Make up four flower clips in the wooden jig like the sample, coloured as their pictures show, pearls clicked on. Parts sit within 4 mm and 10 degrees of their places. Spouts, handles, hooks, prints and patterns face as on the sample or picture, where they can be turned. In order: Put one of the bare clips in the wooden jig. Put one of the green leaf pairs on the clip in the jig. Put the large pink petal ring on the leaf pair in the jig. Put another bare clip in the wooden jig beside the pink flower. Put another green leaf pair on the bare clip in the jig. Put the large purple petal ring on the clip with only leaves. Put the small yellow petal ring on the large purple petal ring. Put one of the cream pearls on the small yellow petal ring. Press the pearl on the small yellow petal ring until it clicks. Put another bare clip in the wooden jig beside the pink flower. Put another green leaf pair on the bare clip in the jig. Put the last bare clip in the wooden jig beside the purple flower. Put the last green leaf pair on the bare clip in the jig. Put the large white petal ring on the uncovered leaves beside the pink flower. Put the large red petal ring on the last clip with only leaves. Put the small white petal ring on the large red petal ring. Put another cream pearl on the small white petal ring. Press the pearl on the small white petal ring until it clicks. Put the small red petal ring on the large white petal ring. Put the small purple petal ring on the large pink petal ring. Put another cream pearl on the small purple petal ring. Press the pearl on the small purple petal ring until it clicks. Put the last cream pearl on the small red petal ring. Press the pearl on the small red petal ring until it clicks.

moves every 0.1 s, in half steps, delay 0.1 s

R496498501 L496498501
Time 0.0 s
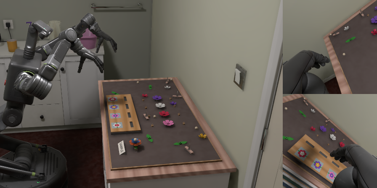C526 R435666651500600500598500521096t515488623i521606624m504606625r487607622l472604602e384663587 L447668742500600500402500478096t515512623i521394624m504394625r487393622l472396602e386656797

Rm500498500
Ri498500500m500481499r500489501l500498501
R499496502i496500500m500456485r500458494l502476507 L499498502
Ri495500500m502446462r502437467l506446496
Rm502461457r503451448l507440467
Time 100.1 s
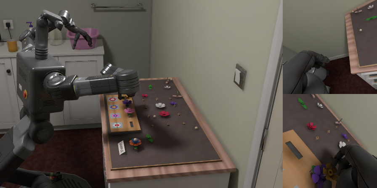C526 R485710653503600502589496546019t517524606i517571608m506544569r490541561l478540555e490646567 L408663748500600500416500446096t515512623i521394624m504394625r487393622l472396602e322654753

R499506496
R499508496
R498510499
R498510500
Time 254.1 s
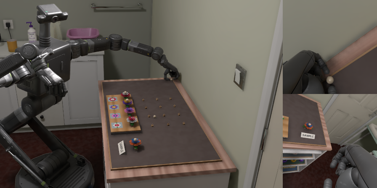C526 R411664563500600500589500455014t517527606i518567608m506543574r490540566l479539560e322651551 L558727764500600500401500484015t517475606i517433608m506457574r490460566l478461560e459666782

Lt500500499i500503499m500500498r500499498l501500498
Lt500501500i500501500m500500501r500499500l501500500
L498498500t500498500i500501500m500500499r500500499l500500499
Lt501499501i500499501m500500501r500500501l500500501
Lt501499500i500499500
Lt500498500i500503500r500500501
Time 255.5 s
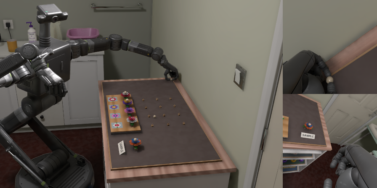C526 R411664563500600500589500455014t517527606i518567608m506543574r490540566l479539560e322651551 L558728764501600500401500484005t517469606i518441608m506457574r490460566l479461559e458666782

hold
Lt501495498i501506498m500500497r500500497l501499497
Lm500500497r500500497
Lm500500497l500500498
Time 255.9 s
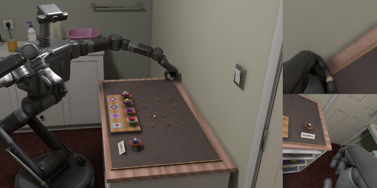C526 R411664563500600500589500455014t517527606i518567608m506543574r490540566l479539560e322651551 L558728764500600500401500484003t518467606i518442608m506457569r490460562l479460556e458666782

Lm500500497r500500497l500500498
hold
Lm500500497r500499497l500499498
L498490500
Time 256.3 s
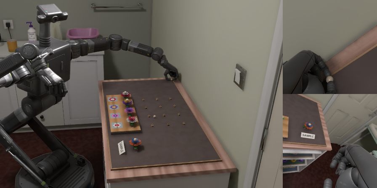C526 R411664563500600500589500455014t517527606i518567608m506543574r490540566l479539560e322651551 L558728764501600500401500484003t518467606i518442608m506457566r490460559l479460553e458666782

L498478500
L498456499m500499498r500499498l500499498
L498436499500498500500
L493418489500496500500
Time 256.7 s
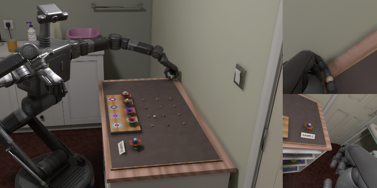C526 R411664563500600500589500455014t517527606i518567608m506543574r490540566l479539560e322651551 L557721763501600500401500484003t518467606i518442608m506456563r490458556l478459551e458664783

L485410471500494500500m500499499r499498499
L472416445500494500500
L458436422502494500500e497478503
L450462405502494501500e500482498
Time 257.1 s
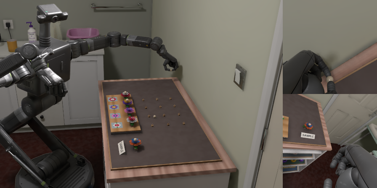C526 R411664563500600500589500455014t517527606i518567608m506543574r490540566l479539560e322651551 L553705754501600500402501480004t518467606i518442608m506455562r490457556l478458551e457660784

L446482396500494502500
L446494396500494502500
L446498396500494500500
L446498396500494500500
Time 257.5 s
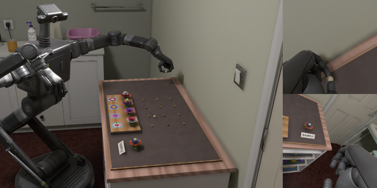C526 R411664563500600500589500455014t517527606i518567608m506543574r490540566l479539560e322651551 L542703734501600501403501475004t518467606i518442608m506455562r490457556l478458551e459658781

L446498396498494500500
L446498396499494502500
L444500396500494502500e533486449
L444500396500494502500
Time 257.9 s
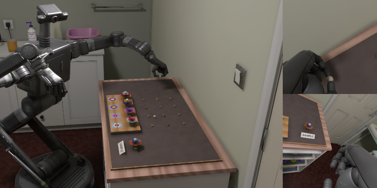C526 R411664563500600500589500455014t517527606i518567608m506543574r490540566l479539560e322651551 L532703713500600500404500471004t518467606i518442608m506455562r490457556l478458551e465657773

L446498396500494500500
L446500398500494500500
L446498398500494500500
L444498396500494502500
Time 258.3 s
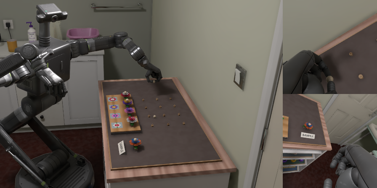C526 R411664563500600500589500455014t517527606i518567608m506543574r490540566l479539560e322651552 L521703692501600501406501467004t518467606i518442608m506455562r490457556l478458551e472655759

L444498398500494502500
L444498398498494500500
L447498400498494500500
L447498400500494500500e512486398
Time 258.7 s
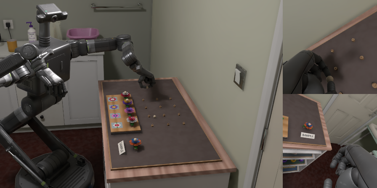C526 R411664563500600500589500455014t517527606i518567608m506543574r490540566l479539560e322651552 L510703671500600500407500463004t518467606i518442608m506455562r490457556l478458551e477655741

L446498398500494500500e504468390
L444498398500494500500e493452388
L444498398498494500500e483448389
L445500402500494500500e476462386
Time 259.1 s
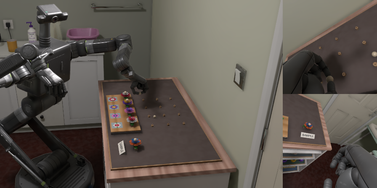C526 R411664563500600500589500455014t517527606i518567608m506543574r490540566l479539560e322651551 L500704651500600501409500459004t518467606i518442608m506455562r490457556l478458551e476647719

L451504407500494500500e474486395
L455510416500494500500
L463516431498496500500
L472522453
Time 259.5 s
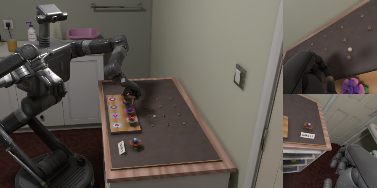C526 R411664563500600500589500455014t517527606i518567608m506543574r490540566l479539560e322651551 L491706633500600501410501455004t518467606i518442608m506455562r490457556l478458551e471646700

L483524473498498500500
L493520487
hold
L499502502
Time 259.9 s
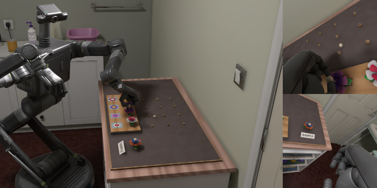C526 R411664563500600500589500455014t517527606i518567608m506543574r490540566l479539560e322651551 L489710629500600500411500454004t518467606i518442608m506455562r490457556l478458551e470649695

hold
hold
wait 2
L501498504
hold
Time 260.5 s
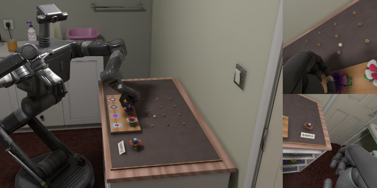C526 R411664563500600500589500455014t517527606i518567608m506543574r490540566l479539560e322651551 L489710629500600500411500455004t518467606i518442608m506455562r490457556l478458551e470649696

hold
L499498504
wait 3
L500500502
L501502504
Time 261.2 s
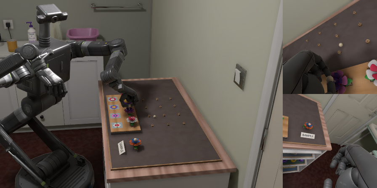C526 R411664563500600500589500455014t517527606i518567608m506543574r490540566l479539560e322651551 L489710629500600500411500455004t518467606i518442608m506455562r490457556l478458551e470649696

L499504504t499496498i501507497
L499506502
L499506502
L499508502
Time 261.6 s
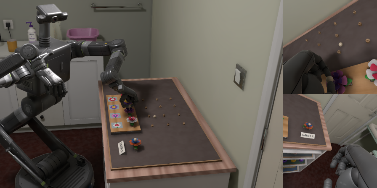C526 R411664563500600500589500455014t517527606i518567608m506543574r490540566l479539560e322651551 L489711629500600500411500455003t517467606i518442608m506455562r490457556l478458551e470650696

L499508502
L500508502
hold
hold
